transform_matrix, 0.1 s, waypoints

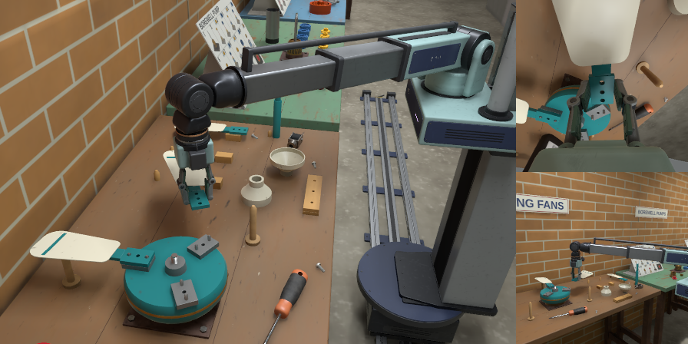R 676 642 1014, -1 -1 -100, -89 -46 2, 37. Base. Camera 437 1435 1601, 11 -83 -54, -99 -15 2
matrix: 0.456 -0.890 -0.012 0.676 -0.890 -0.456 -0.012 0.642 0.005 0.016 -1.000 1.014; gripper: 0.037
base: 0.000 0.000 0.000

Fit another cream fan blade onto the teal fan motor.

matrix: 0.326 -0.946 -0.007 0.671 -0.946 -0.325 -0.009 0.653 0.006 0.010 -1.000 1.020; gripper: 0.028
